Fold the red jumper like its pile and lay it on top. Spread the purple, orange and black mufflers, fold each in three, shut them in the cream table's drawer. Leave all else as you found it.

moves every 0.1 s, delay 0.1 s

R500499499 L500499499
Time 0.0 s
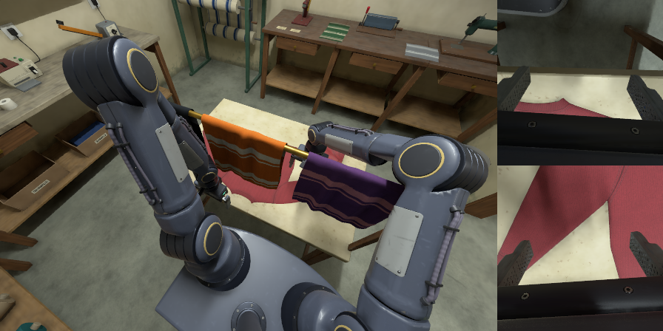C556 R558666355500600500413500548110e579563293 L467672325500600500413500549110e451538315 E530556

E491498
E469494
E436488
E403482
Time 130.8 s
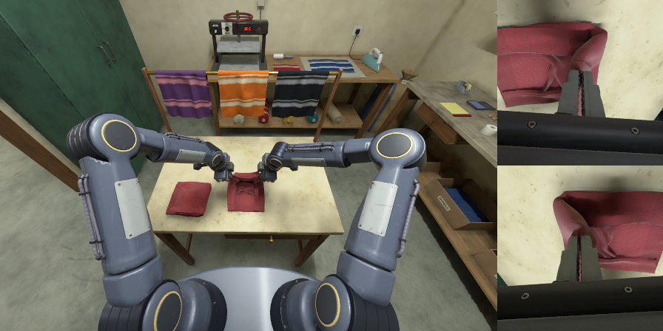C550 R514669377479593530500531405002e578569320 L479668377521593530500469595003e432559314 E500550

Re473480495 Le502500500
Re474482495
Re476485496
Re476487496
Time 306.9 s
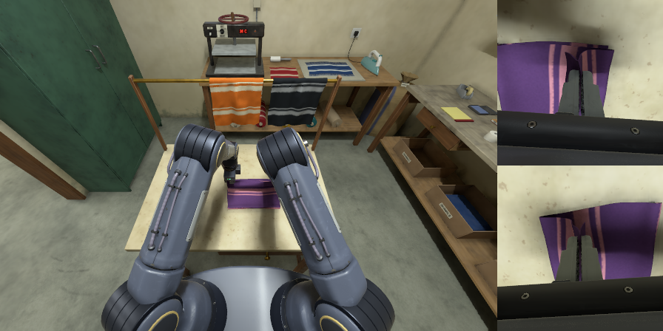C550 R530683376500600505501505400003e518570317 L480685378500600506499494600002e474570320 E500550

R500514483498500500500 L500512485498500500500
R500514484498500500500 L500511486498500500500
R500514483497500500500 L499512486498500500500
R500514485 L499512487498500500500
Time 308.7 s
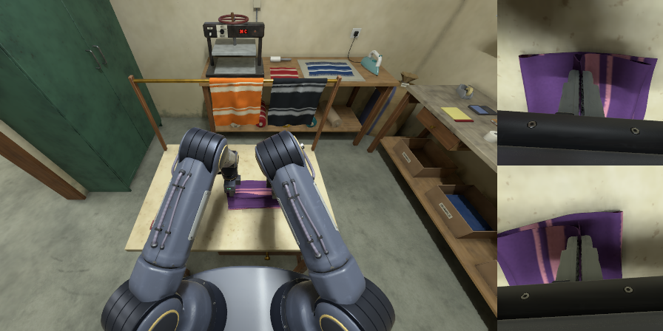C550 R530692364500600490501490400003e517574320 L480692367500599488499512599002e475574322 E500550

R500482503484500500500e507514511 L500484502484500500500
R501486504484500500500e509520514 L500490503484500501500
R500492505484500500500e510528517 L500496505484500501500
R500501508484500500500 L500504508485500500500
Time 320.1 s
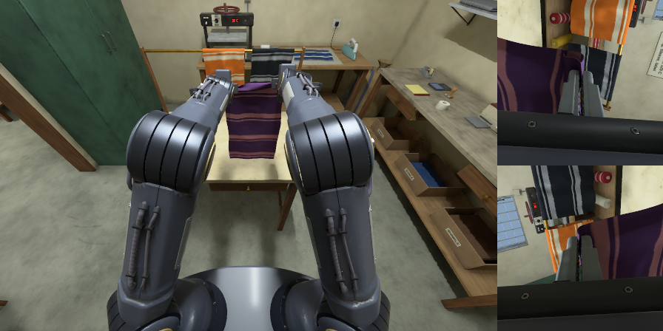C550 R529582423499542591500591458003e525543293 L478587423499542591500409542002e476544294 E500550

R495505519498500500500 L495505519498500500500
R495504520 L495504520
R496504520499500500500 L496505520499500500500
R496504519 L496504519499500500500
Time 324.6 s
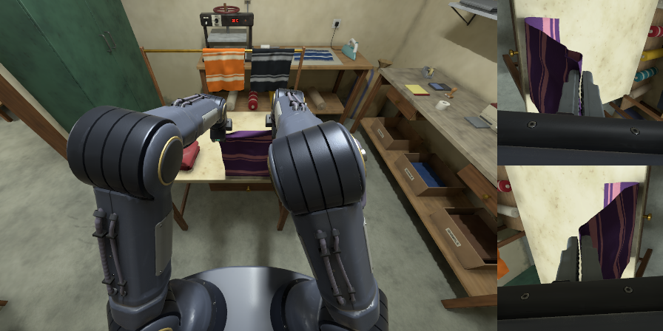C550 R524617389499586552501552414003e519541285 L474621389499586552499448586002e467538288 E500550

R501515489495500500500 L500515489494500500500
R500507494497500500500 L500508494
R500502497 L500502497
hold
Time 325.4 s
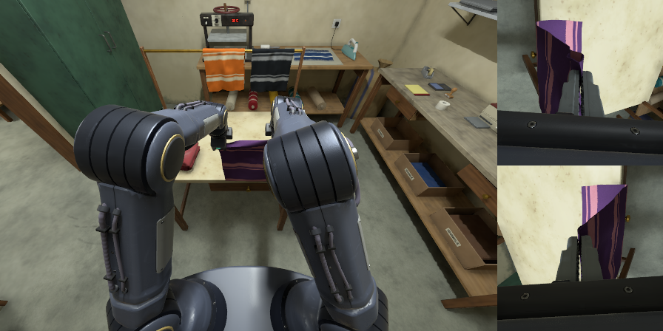C550 R525623386499589545501545411003e518542286 L474627385500589546499454589002e467539289 E500550

hold
hold
hold
hold
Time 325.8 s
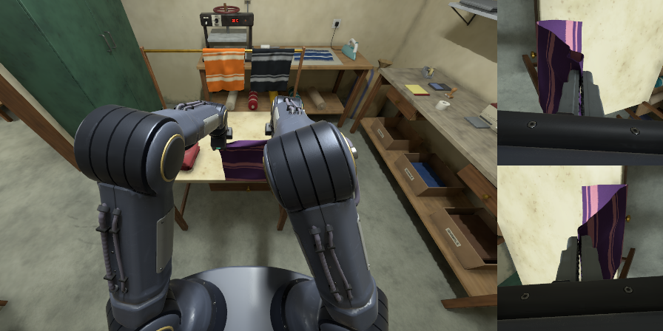C550 R524623386499589545501545411003e518542286 L474627385500589546499454589002e467539289 E500550

hold
hold
hold
hold
hold
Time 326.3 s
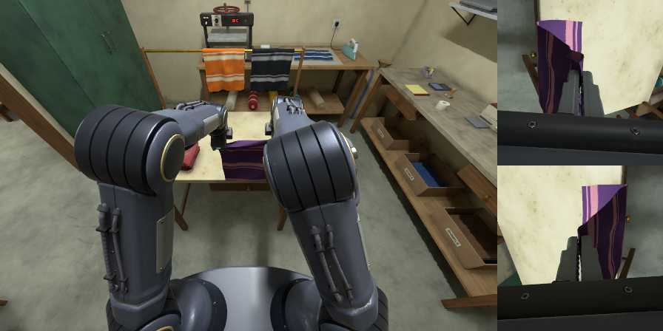C550 R524622386499589545501545411003e518542286 L474627385500589546499454589002e467539289 E500550

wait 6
R500504496499500500500 L500504496498500500500
R500509494497500500500 L500509494497500500500
R500515497496500500500 L500514497496500500500
R500518502496500500500 L500517502496500500500
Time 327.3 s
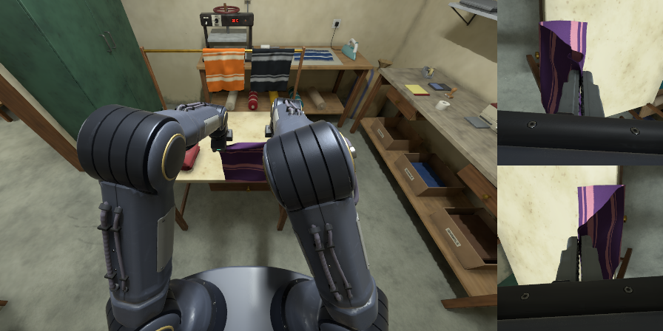C550 R524626385500591542501542409003e518543288 L474630384500591542499458591002e467540291 E500550

R500517508496500500500 L500517509497500500500
R501515513497500500500 L500516513497500500500
R501514515497500500500 L500514515497500500500
R500513515497500500500 L500513515497500500500
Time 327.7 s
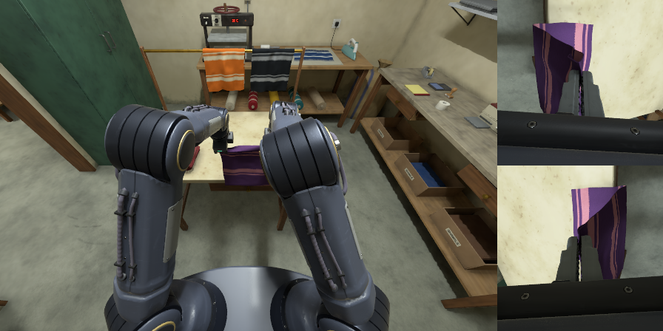C550 R524634390500593537501537407003e518548296 L474637389500593537499463593002e468545299 E500550

R500512515498500500500 L500512514498500500500
R500513515498500500500e497518521 L500513515498500500500
R500513515498500500500 L500513515497500500500
R500513516497500500500 L500513515497500500500
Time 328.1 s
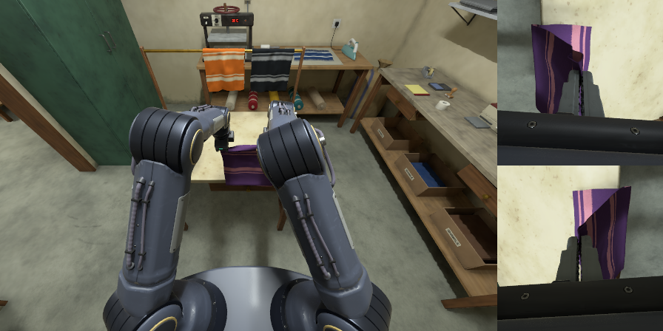C550 R524639397500594534501534406003e517555304 L474643396500594533499467594002e468551307 E500550

R501513515497500500500 L500513515498500500500
R501513515497500500500 L501513515498500500500
R500512514498500500500 L500513514497500500500e504522519
R500512514498500500500 L500513515497500500500
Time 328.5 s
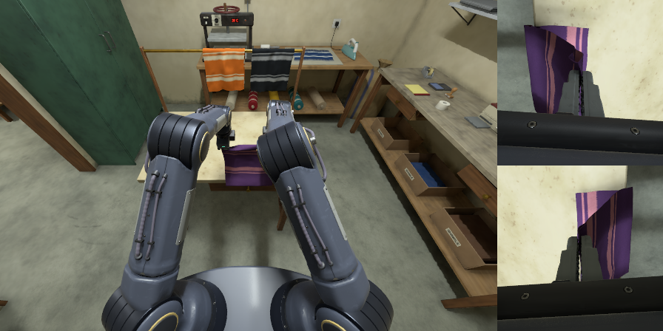C550 R524645404500596529501529404003e518563312 L474649403500596529499471596002e469560314 E500550

R500513514498500501500 L500513515498500500500
R500514515497500501500 L500513514498500500500
R500513514497500500500 L500513514498500500500
R501514515 L500514515498500500500
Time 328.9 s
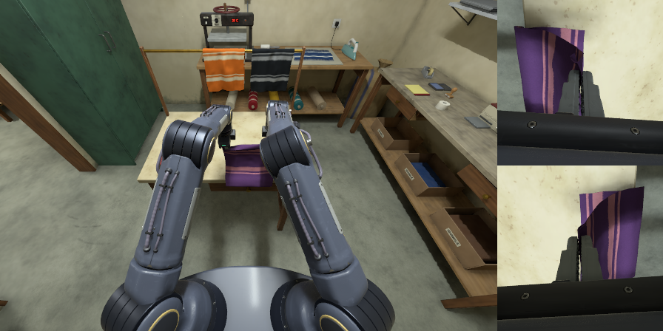C550 R524651410500597525501525403003e520572320 L474655410500597526499474597002e469569321 E500550

R500514515498500500500 L500514515498500500500
R500514514 L501514514498500500500
R500513514498500500500 L500514514498500500500
R501513513498500500500 L500514513498500500500
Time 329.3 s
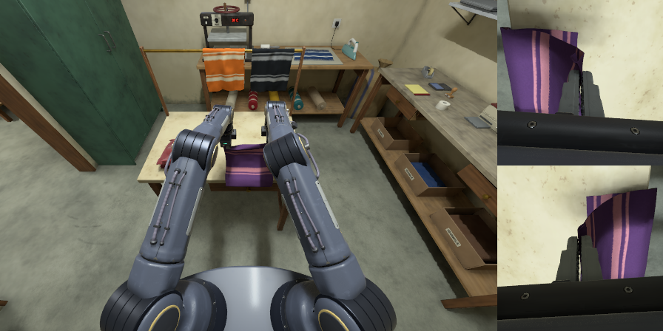C550 R524658417500597522501522403003e524583327 L474662416500597522499478597002e468582328 E500550

R501514514498500500500 L500514514498500500500
R500514513 L500514513498500500500
R500512510499500500500 L500511510
R500508505 L500508505
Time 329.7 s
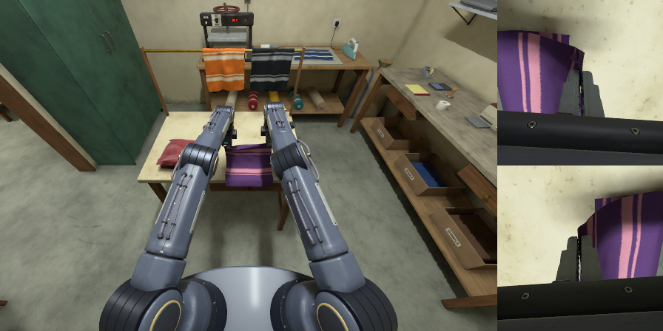C550 R524664423500598520501520402003e530598333 L474668422499598519499481598002e465599333 E500550

R501503501 L500503501
R500499498500499501500
hold
R500500497500500500500
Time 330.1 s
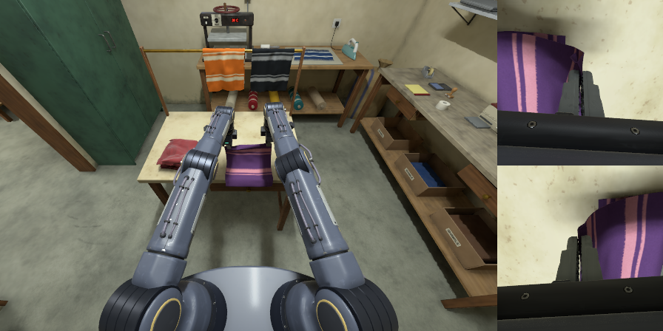C550 R524665424500598519501519402003e533602334 L474669423500598520499480598002e465602334 E500550

hold
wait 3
L500499497
R500501496 L500501496499500500500
R500505494 L500504494
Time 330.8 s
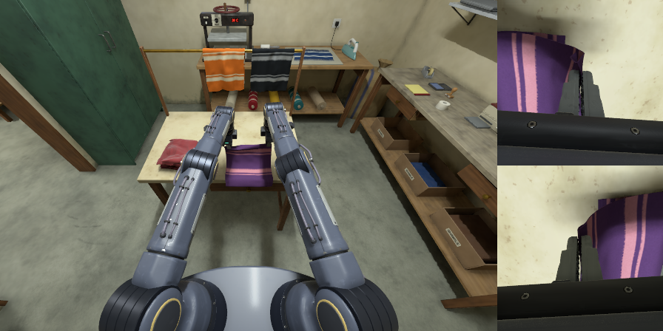C550 R524665424500598519501519402003e532602334 L474669423500598520499480598002e465603334 E500550

R500509490499500500500 L499509491
R501512486497500500500 L500510488499500500500
R501514484496500500500 L500512486497500500500
R501516484496500500500 L500514485496500500500
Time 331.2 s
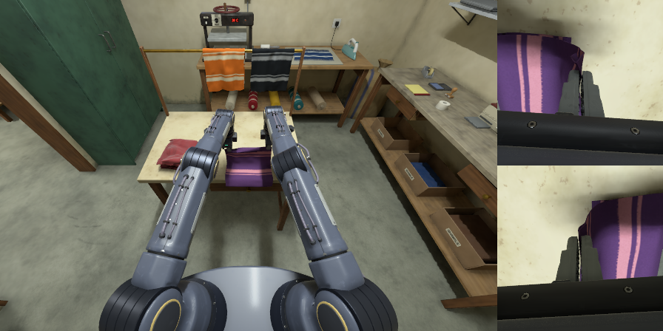C550 R524669420500599516501516401003e529598332 L474673420500598517499483598002e466598333 E500550

R500514484496500500500 L500513485496500500500
R500513483496500500500 L500512485496500500500
R500513482496500500500e492501498 L499512484496500500500
R500513482496500500500 L499512484496500500500
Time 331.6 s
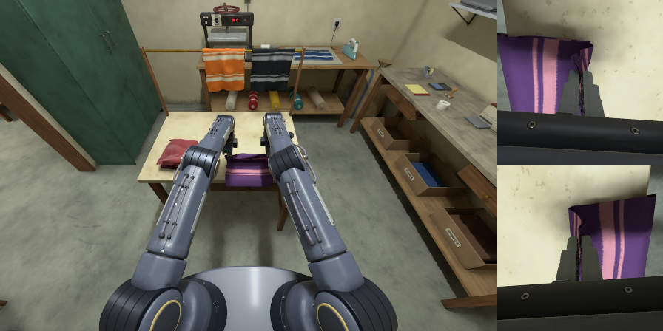C550 R524676414500599511501511401003e525596331 L474679414500599511499489599002e467597332 E500550

R500512481496500500500 L499510484496500500500
R500511481496500500500 L500510482496500500500
R500509481495500500500 L500509482496500500500
R500509479494500500500 L500508481495500500500
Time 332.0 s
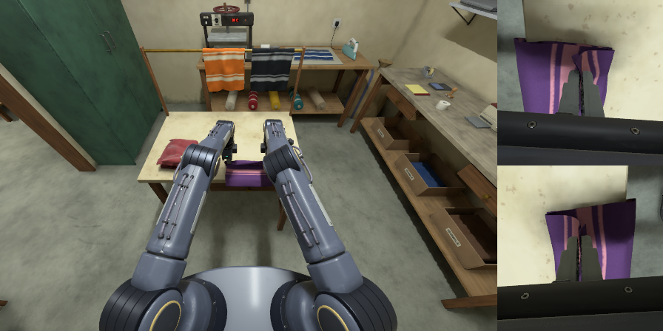C550 R524681406500600505501505400003e523594330 L474684408500600506499494600002e467594332 E500550

R500509478494500500500 L500507481494500500500
R500509479495500500500 L500507480494500500500
R500510481495500500500 L500508481494500500500
R500513483493500500500 L500510483493500500500
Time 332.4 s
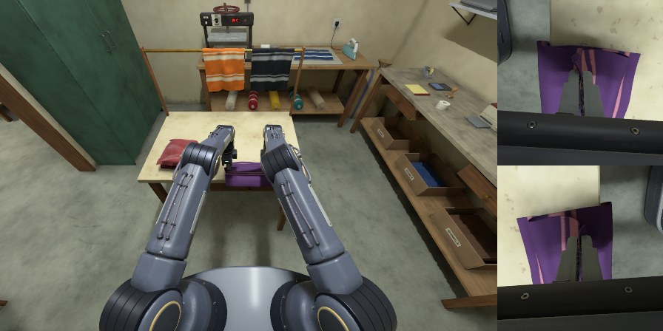C550 R524686398500600497501497400003e521593329 L474687400500600497499503600002e468593332 E500550

R501516487493500500500 L499512489493500500500
R501518493 L500515494495500500500
R500516497 L500514498
R500512499 L500511501
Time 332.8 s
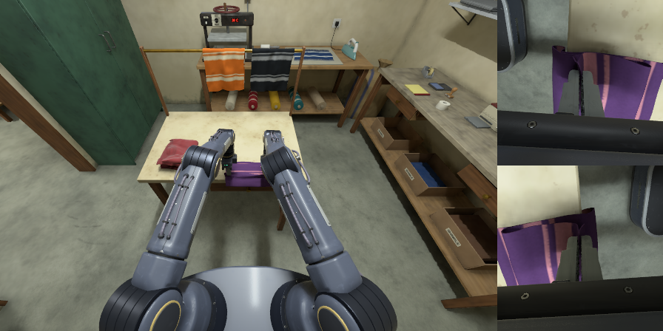C550 R524693394500599489501489401003e522598330 L474693396500599489499511599002e467600333 E500550

R500507500 L500506502
R500504499
hold
hold
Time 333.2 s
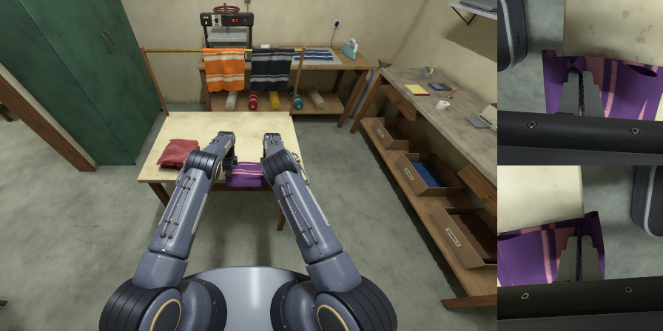C550 R525695394500599489501489401003e523600331 L474696398500599489499511599003e467602334 E500550

hold
hold
hold
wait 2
R500495497502500500500e493494495 L500496496502500500500
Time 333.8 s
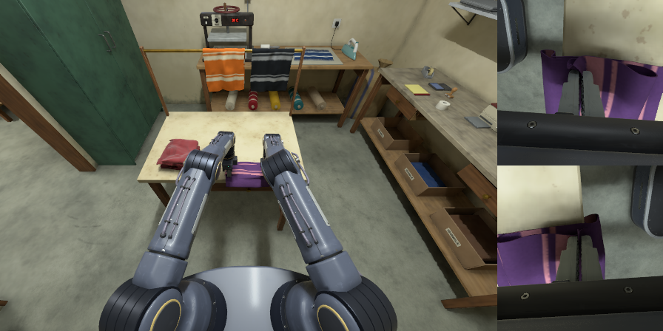C550 R524696394500599489501489401003e522600331 L474696397500599489499511599003e467602333 E500550

R500490494505500500500 L500492491504500500500e507477495
R500488490507500500500 L500489486505500500500e509468491
R500491486508500500500 L499490483506500500500
R500495484508500499500 L500493482506500500500
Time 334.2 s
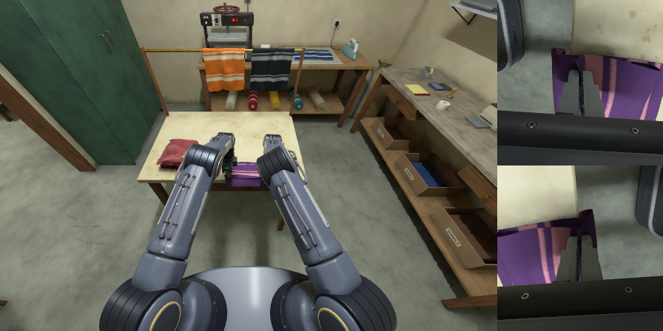C550 R524692391500600497501497400003e517590326 L474693394500600495499505600002e470589330 E500550

R500500481507500499500 L500497481506500500500
R500504482505500500500 L500500480506500500500
R500507485505500500500 L500503481506500500500
R500512488505500500500 L500508483506500500500
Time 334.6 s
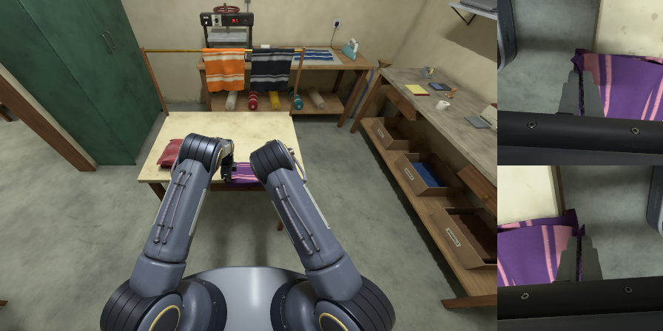C550 R525693384500600506501506400003e514582322 L474692386500600504499496600002e471579326 E500550

R500514491505500500500 L500511488507501500500
R501514495504500500500 L500511493506500501500
R501510497503500500500 L500509496505500500513
R500505498502500500500 L500505496504500500500
